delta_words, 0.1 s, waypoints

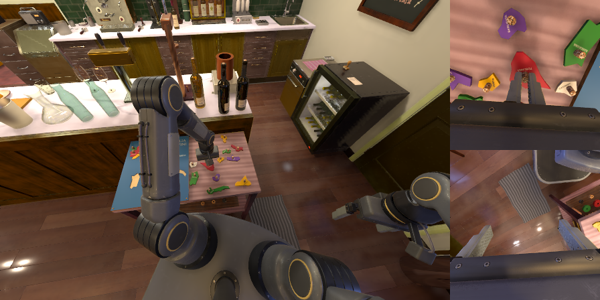R 390 478 89, 0 100 0, -96 0 28, 110. L -89 718 433, 0 100 0, -98 0 -20, 10. Base. Camera 765, 0 81 59, 100 0 0

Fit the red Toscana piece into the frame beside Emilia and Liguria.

R left 1 tipaway 0 L left 21 up 23 away 3 tipaway 0 close 4 B501500500
